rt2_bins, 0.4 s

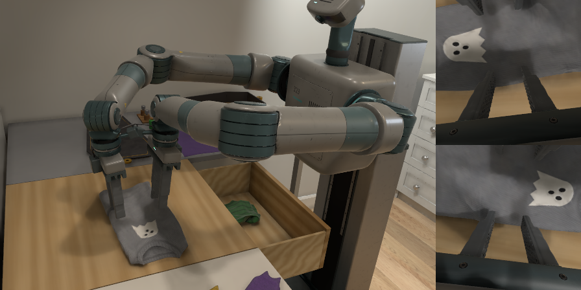R 676 -17 812, -9 0 -100, -4 100 1, 46. L 563 -22 812, 9 1 -100, 5 -100 0, 46. Base. Camera 836 900 1423, -39 -82 -42, -91 41 6

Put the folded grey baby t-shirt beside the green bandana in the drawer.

0 128 128 111 128 128 128 163 128 128 111 128 128 128 164 128 128 128
